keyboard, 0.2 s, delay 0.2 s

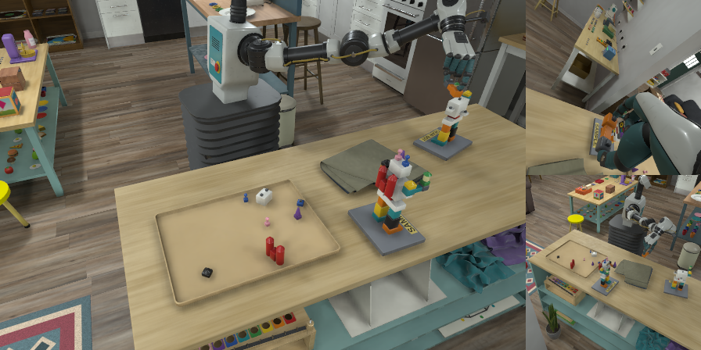R 555 448 1008, -7 99 -14, 8 -13 -99, 40, tips 15 11 124, 15 86 126, 7 45 63, -10 43 56, -22 42 51. Base. Camera 833, 0 62 79, 100 1 0

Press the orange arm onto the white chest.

> a1 r1 s1 x15 B 7 0 1.1
